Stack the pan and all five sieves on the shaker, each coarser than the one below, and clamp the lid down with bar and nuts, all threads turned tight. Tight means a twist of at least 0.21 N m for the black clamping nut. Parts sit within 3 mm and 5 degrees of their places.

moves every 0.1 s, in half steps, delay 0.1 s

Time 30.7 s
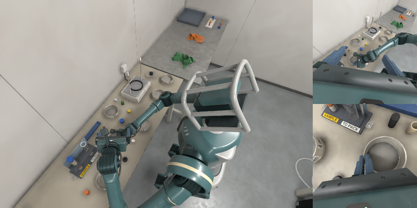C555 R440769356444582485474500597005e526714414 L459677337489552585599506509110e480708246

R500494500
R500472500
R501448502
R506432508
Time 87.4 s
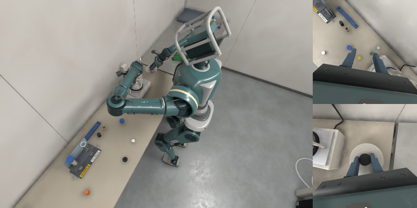C555 R497754533443582505509500600033e592677553 L448714427450586486480504598051e459663362

L441546441496464497500
L438550440497462499500
L437554441497462499500
L434558440497464499500e503518485
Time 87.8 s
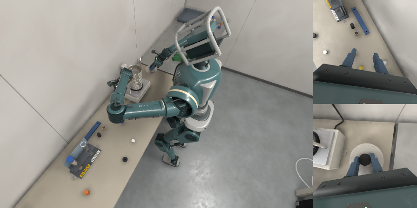C555 R497754533443582505509500600033e592677553 L435724414458586472454506588051e460668356

L432560441497464499500e501518488
L432560441498464501500
L432560441499464498500
L435560442499464498500
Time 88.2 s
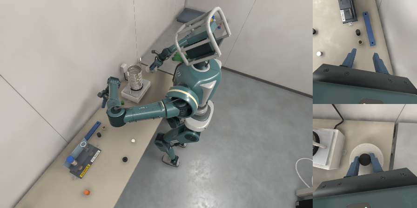C555 R497754533443582505509500600033e592677553 L422735403466586461434508575051e460673354

L436560444497464499500
L437558445497464499500
L438556447497466499500
L448546458498472501500
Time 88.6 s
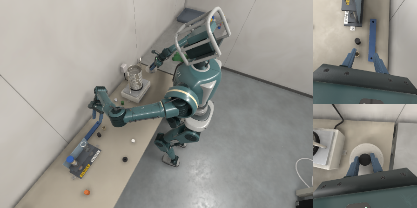C555 R497754533443582505509500600033e592677553 L407750388482586452414510551051e460680357

L462534471498480501500
L479518486500490500500
L494506497
L500500500501500502500
